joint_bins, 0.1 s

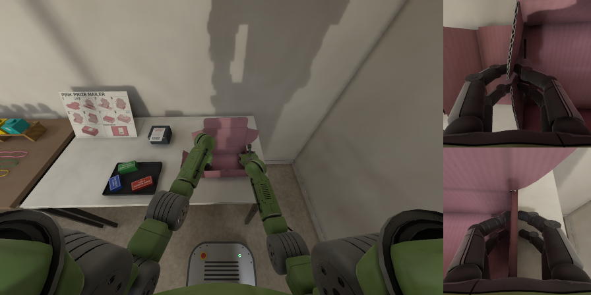R joints -8 -25 58 55 3 -45 108, 622 -152 37, 76 0 -65, 7 -99 8, 5, tips 18 -15 147, 18 6 145, -18 10 144, -18 -23 145. L joints -16 -4 69 24 20 -98 135, 564 106 27, 17 13 -98, -1 -99 -14, 0, tips 18 0 143, 18 -15 143, -18 -7 141, -18 7 141. Torso joints 695. Base. Head 0 52. Camera 104 -2 775, 62 0 -79, 0 -100 0

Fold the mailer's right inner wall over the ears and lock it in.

128 129 126 127 127 131 127 1 128 128 128 128 128 128 128 128 128 128 128 128 128 128 128 128 128 128 128 0 128 128 128 128 128 128 128 128 128 128 128 128 128 128 128 128 128 128
